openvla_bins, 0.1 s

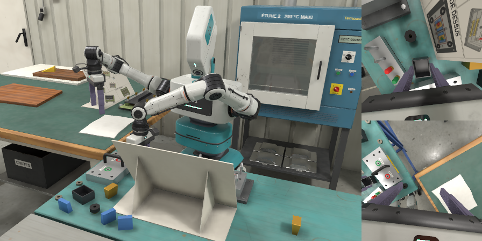R -398 -64 1506, -1 93 37, -49 -33 81, 128. L -165 204 1334, -2 93 37, -53 31 -79, 54. Base. Camera 1622, 1 -93 -37

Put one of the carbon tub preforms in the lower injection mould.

128 128 128 128 128 128 255 128 124 127 128 128 128 93 128 128 128
